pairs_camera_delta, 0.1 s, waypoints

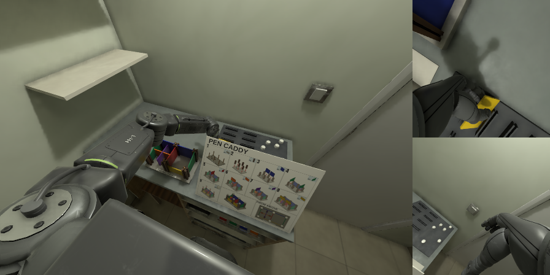R 428 -117 249, 0 66 75, 39 -69 61, 81, tips 13 -10 103, 18 89 104, 3 90 105, -11 90 102, -24 88 86. L 70 9 838, 52 -9 85, 30 -91 -28, 15, tips 13 -26 105, 20 -53 106, 6 -53 105, -8 -34 55, -18 -33 50. Base. Head 23 49. Camera 678, 0 -66 -75

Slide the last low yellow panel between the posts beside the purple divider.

R: position x=+0 y=+0 z=+0 | L: position x=+4 y=+0 z=+0 rotation rx=+0.1 ry=+0.2 rz=-0.6 grip=+1 thumb thumb_x=+0 thumb_y=+0 thumb_z=+0 middle middle_x=+1 middle_y=+0 middle_z=+1 ring ring_x=+0 ring_y=+0 ring_z=+0 little little_x=+0 little_y=+0 little_z=+0 | base forward=+0 left=+0 turn_left=+0.0
